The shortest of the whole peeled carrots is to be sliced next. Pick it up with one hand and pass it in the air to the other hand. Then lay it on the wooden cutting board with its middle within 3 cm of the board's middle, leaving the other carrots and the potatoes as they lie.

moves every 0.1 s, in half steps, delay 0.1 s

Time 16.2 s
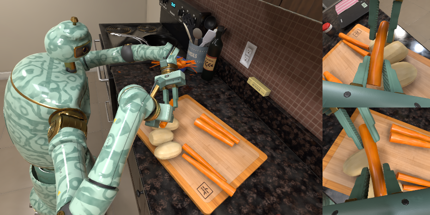C541 R516618364545573552588473462043e464619282 L520617376508557418417550527024e472612472

hold
R492488493
R483472482
R479460479 L505502502501496502500
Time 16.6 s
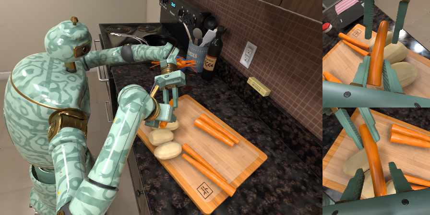C541 R515617364545573552588473462048e464619282 L520617376508557418417550527024e472612472

R487458486 L516506506500488504500
R495470494 L529510506500482509500
R497486499 L541514503501476513500
L547516498501472513500
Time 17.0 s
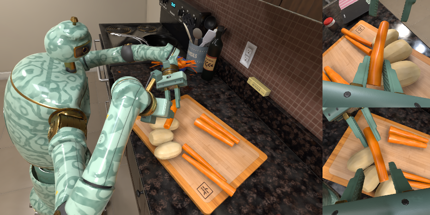C541 R512610360545573552588473462048e464617282 L524619377512557419414546520024e472612472

R497498499 L547518496501470513500
L547520496501470513500
L544522495501472513500
L540526492500472513500
